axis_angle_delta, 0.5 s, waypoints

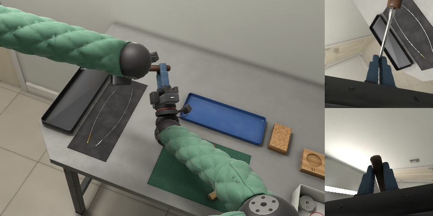R 834 -466 252, 82 29 49, 37 37 -85, 18. L 763 -324 287, 54 42 -73, -73 -20 -65, 5. Camera 55 -527 1018, 63 3 -78, 16 -98 9

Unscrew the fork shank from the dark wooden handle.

right position: 0.2 0.1 -0.1; rotation: -0.81 0.30 -0.51 0.2; gripper: 0.0
left position: 0.5 0.1 -0.1; rotation: -0.43 0.88 0.20 49.6; gripper: 0.0
